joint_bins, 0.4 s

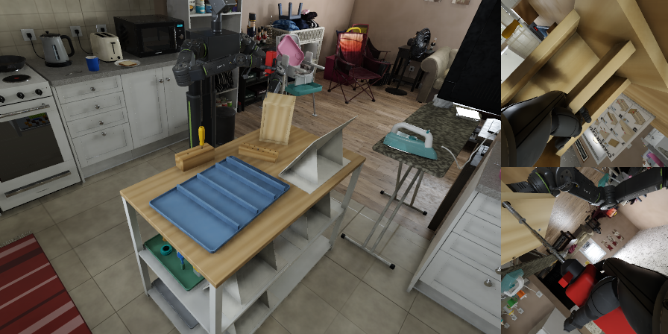R joints 75 48 -67 116 70 -22 -78, 562 -25 1220, 92 38 -5, -38 92 -11, 30, tips 11 -1 106, 22 45 100, 4 38 100, -12 39 99, -25 48 90. L joints 51 33 -88 93 -46 -46 14, 618 70 934, 96 28 -1, -28 95 11, 0, tips 17 -64 75, 20 -50 101, 5 -30 74, -9 -21 60, -24 -89 85. Torso joints 771. Base. Camera 1511 -1261 1646, -54 62 -57, 72 69 7

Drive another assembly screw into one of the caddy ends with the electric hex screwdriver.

124 128 127 127 126 133 127 47 128 128 128 128 128 128 128 128 128 128 128 128 128 128 128 128 127 128 128 130 126 126 0 128 128 128 128 128 128 128 128 128 128 128 128 128 128 128 128 128 128 128
